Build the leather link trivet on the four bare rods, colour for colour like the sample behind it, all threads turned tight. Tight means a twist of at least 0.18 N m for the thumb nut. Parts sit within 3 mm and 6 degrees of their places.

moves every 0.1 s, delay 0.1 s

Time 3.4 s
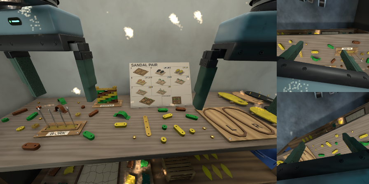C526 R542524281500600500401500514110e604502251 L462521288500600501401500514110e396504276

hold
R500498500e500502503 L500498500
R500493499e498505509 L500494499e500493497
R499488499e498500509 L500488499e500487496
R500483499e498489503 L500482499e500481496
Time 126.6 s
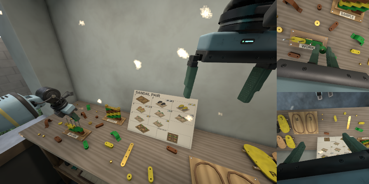C526 R544527296500600500401500514110e602508262 L402600361517594531594494468020e368559272

L500503501
L500504501
L500504500
L500504500
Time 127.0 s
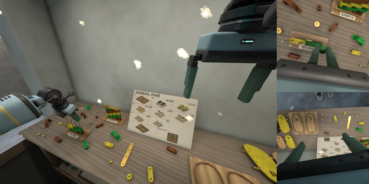C526 R544527296500600500401500514110e602508262 L402602362516594531594494468020e368559272

L500504500
L500504501
L499503501
L499503501501500499500
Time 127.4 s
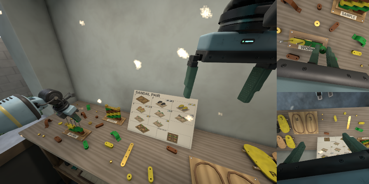C526 R544527296500600500401500514110e602508262 L402604362516594531594494468020e368560272

L499502501502499498500
L498502500502499497500
L498502499503500498500
L498502498504500499500
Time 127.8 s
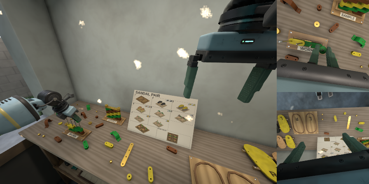C526 R544527296500600500401500514110e602508262 L402604362519592533594492468020e368560271

L498502499504500500500
L499502499504500500500
L499503499504500501500
L500504499502500502500
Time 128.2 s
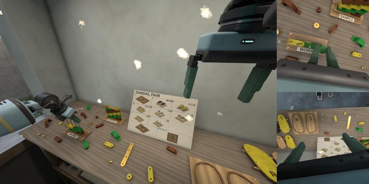C526 R544527296500600500401500514110e602508262 L401605361520590539594493467020e365560267

L500505500499500503500
L501506501498500504500
L501505501498500504500
L501504501499500503500
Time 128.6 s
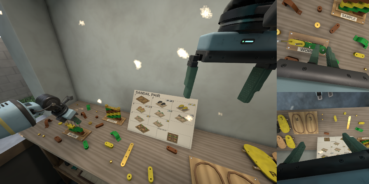C526 R544527296500600499401500514110e602508262 L402607361516591538595498467020e366561268

hold
hold
hold
L500510500
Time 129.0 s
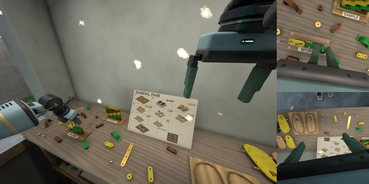C526 R544527296500600500401500514110e602508262 L402608362514592538595499467020e366561269

L500519500
L500524500
L500523500500500501500
L500518500
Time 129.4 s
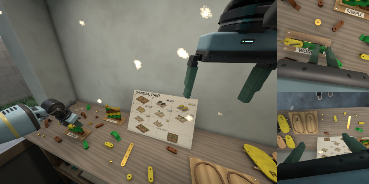C526 R544527296500600500401500514110e602508262 L402616362514592538595499467020e367563269

L501513499
hold
L500502500
hold
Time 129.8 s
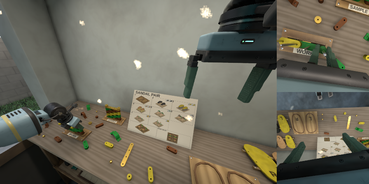C526 R544527296500600500401500514110e602508262 L402620362513592538595500467020e367565269

hold
L500500500499500500510
L500500500499500500508
hold
L500500500
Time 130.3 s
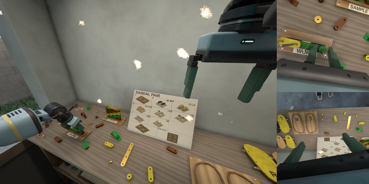C526 R544527296500600500401500514110e602508262 L402620362513592537595500468028e367565269

L500499499
L499492496
L497484491
L497481478
